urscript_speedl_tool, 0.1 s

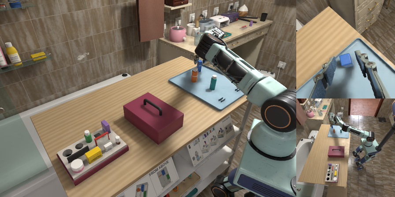R 339 618 1252, -11 83 55, 98 1 18, 52. Base. Camera 706, -2 60 80, 100 3 0

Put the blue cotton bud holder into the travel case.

speedl(in_tool([-0.015, 0.005, 0.027, 0.00, 0.00, 0.00]), a=5)
rq_move(160)
set_base([0.000, 0.000, 0.00])
